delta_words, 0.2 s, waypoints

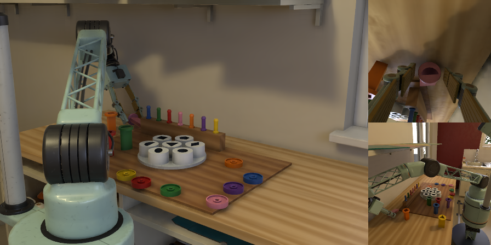R -232 504 1899, 41 79 -46, 74 0 67, 70. Base. Camera 1423, 0 27 96, 100 0 0

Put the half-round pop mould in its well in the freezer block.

R left 1 up 1 tipaway 1 close 30 B500500500
